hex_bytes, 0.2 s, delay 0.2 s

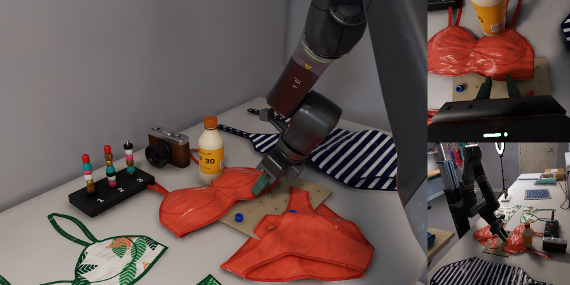R 101 487 760, -39 87 31, 64 1 77, 32. Base. Camera 526, -1 45 90, 100 1 0

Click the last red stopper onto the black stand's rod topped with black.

7E780781D800800800B5E800800800
